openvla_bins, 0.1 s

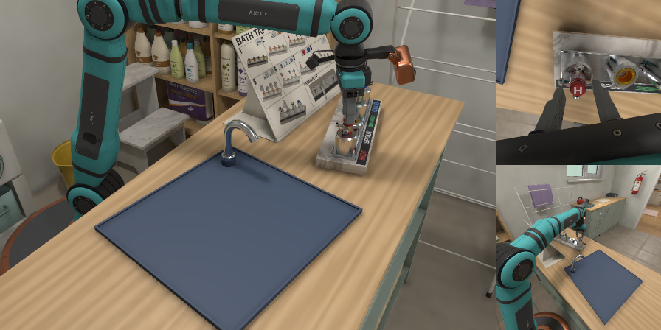R 241 -121 1061, 10 82 57, 3 -57 82, 38. Base. Camera 652, -1 -82 -58

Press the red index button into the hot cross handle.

129 128 127 128 128 128 89 128 128 128
